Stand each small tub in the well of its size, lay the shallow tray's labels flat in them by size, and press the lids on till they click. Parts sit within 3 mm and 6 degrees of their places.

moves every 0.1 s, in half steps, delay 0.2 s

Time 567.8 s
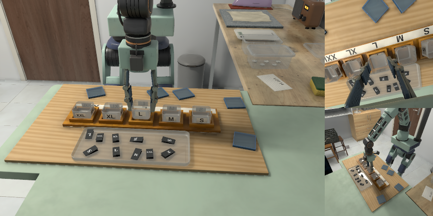C534 R484603412499600499600501493052e494473476

R500508500
hold
hold
R500500500500500500513
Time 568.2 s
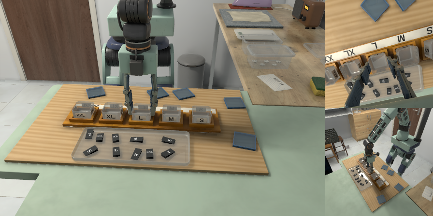C534 R484606412500600499600500493052e493474474

hold
hold
hold
R500496500
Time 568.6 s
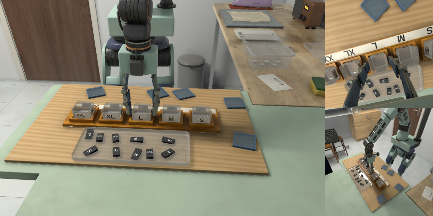C534 R484606412500600499600500493066e493474474

R500470500
R500448500
R501460502
hold
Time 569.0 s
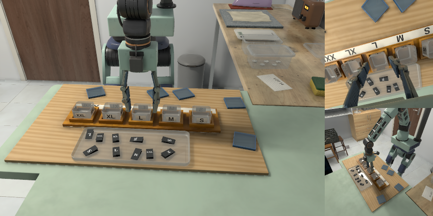C534 R484600412500600499600500493066e493471477

hold
hold
hold
R500494490500518500460
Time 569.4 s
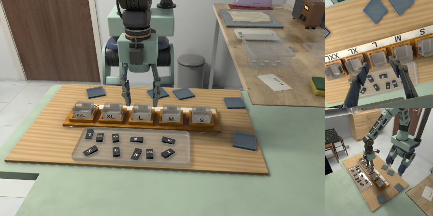C534 R484598412500600499600500493066e493470478

R498490478500540500500e521512494
R495490463500562500500
R493494451500578500500
R494498445502586499500
